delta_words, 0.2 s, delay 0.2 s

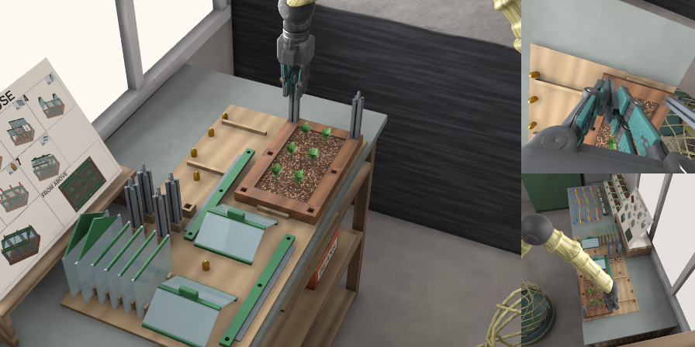R 80 1047 1562, 0 100 -1, 91 -1 -43, 21. Camera 1188, 0 65 76, 100 1 0

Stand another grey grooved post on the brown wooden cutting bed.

R down 2 near 1 tipaway 0 open 15
